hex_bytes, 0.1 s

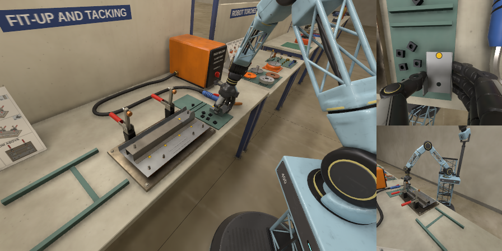R 232 595 879, -17 99 -2, 67 13 73, 53, tips 0 -39 175, 30 35 178, 0 37 179, -30 39 178. Base. Camera 1433, 3 64 77, 100 -5 0

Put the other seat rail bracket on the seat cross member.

7ED7AC75D7FF8097A0C10800800800800800800800800800800800800800800800
